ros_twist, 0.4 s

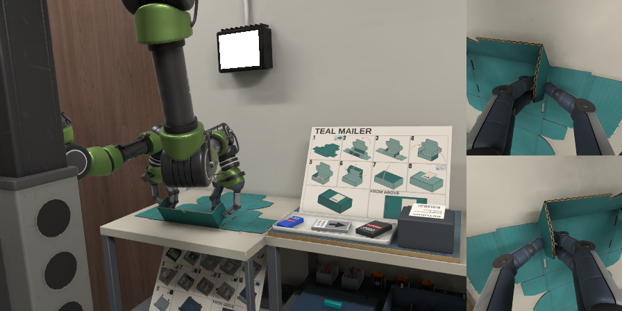R 493 -69 45, -3 29 -96, 1 96 29, 1, tips 0 -8 144, 12 10 147, -12 9 147. L 493 149 45, -3 -29 -96, -2 96 -29, 1, tips 0 7 144, 12 -11 147, -12 -10 146. Base. Camera -515 -710 418, 85 50 -16, 50 -87 -6

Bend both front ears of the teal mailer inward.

right_twist: {linear: {x: 0.034, y: 0.000, z: 0.032}, angular: {x: 0.16, y: -0.17, z: 0.01}}
right_gripper: {position: 0.020}
right_thumb: {thumb_x: 0.000, thumb_y: -0.026, thumb_z: 0.003}
right_index: {index_x: 0.000, index_y: 0.021, index_z: 0.001}
right_middle: {middle_x: 0.000, middle_y: 0.021, middle_z: 0.001}
left_twist: {linear: {x: 0.030, y: -0.005, z: 0.035}, angular: {x: -0.13, y: -0.18, z: -0.02}}
left_gripper: {position: 0.019}
left_thumb: {thumb_x: 0.000, thumb_y: 0.025, thumb_z: 0.003}
left_index: {index_x: 0.000, index_y: -0.019, index_z: 0.001}
left_middle: {middle_x: 0.000, middle_y: -0.019, middle_z: 0.001}
cmd_vel: {linear: {x: 0.000, y: 0.000}, angular: {z: 0.000}}
